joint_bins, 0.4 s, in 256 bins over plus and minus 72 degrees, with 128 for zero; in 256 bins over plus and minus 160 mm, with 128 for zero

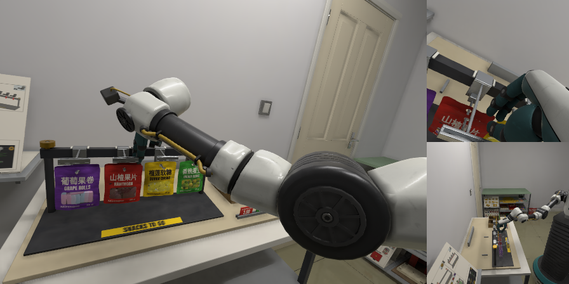R joints 64 0 42 -25 -64 45, 753 -295 1037, 23 1 -97, 75 -64 17, 4, tips 14 36 124, 23 54 126, 6 55 125, -10 43 56, -22 41 51. Torso joints 370. Base. Camera 357 63 1230, 44 -87 -24, -87 -48 14

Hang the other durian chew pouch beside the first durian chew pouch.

125 137 154 143 108 113 45 129 124 128 128 134 128 128 135 129 128 126 133 128 126 133 128 128 128 128
